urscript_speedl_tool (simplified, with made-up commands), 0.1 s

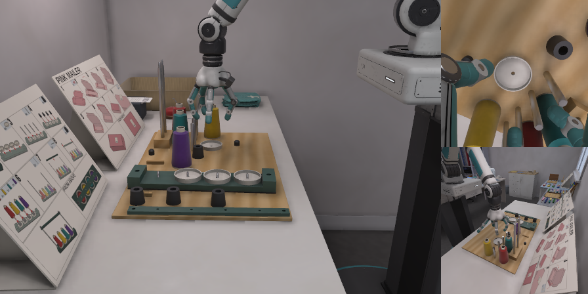R -22 348 1222, 0 100 0, -92 0 39, 80, tips 0 -48 147, 113 -37 129, 28 39 147, -28 39 147, -113 -37 129. Base. Camera 471, 0 35 94, 100 -1 0

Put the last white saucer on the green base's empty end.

speedl(in_tool([-0.020, 0.022, 0.169, 0.00, 0.04, 0.21]), a=5)
rq_move(126)
set_thumb([0.000, 0.000, 0.000])
set_index([0.000, 0.000, 0.000])
set_middle([0.000, 0.000, 0.000])
set_ring([0.000, 0.000, 0.000])
set_little([0.000, 0.000, 0.000])
set_base([0.000, 0.000, 0.00])
